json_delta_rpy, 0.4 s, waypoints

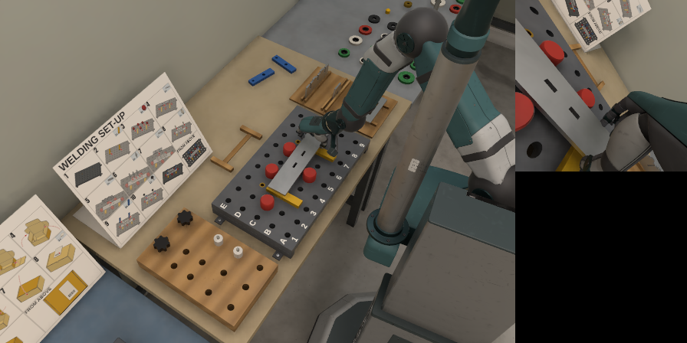R 286 458 907, 25 -3 -97, 14 99 0, 33, tips 14 15 124, 15 82 126, 6 44 71. Base. Camera -662 197 2050, 54 25 -80, 43 -90 0

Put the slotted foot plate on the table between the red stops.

{"arm": {"position": {"x": -20.9, "y": 1.8, "z": 2.5}, "rotation": {"roll": 0.2, "pitch": 2.4, "yaw": -1.2}, "grip": 0.19, "thumb": {"thumb_x": 2.3, "thumb_y": 27.8, "thumb_z": -6.0}, "index": {"index_x": 2.3, "index_y": -26.7, "index_z": -5.0}, "middle": {"middle_x": 0.0, "middle_y": 0.0, "middle_z": -4.0}}, "base": {"forward": 0.3, "left": 0.0, "turn_left": 0.1}}
